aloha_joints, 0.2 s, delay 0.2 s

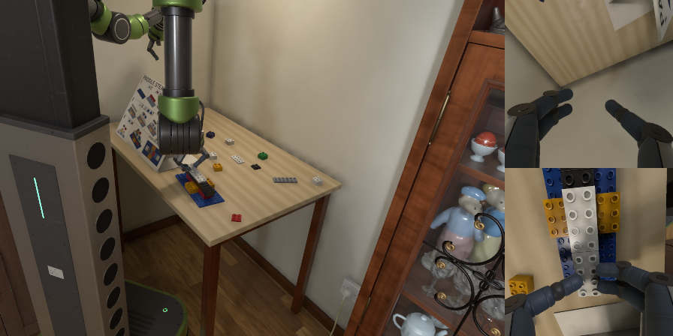R joints -30 -21 104 -40 -73 -99, 337 -150 49, 0 -1 -100, -75 66 -1, 15, tips 0 -16 126, 12 17 129, -12 16 129. L joints -7 49 56 -38 -103 -63, 781 206 328, 37 1 -93, -35 93 -13, 44, tips 0 31 145, 12 -30 147, -12 -30 147. Torso joints 751. Base. Camera -706 -623 698, 85 20 -48, 28 -95 11
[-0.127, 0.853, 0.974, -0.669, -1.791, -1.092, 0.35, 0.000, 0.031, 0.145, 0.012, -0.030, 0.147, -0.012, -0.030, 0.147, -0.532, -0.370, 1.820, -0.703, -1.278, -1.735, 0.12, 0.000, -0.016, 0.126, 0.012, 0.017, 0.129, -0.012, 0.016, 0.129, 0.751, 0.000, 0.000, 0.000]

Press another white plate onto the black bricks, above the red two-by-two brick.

[-0.128, 0.852, 0.981, -0.670, -1.796, -1.095, 0.35, 0.000, 0.031, 0.145, 0.012, -0.030, 0.147, -0.012, -0.030, 0.147, -0.533, -0.373, 1.837, -0.693, -1.296, -1.751, 0.00, 0.000, -0.011, 0.126, 0.012, 0.012, 0.129, -0.012, 0.012, 0.129, 0.750, 0.000, 0.000, 0.000]
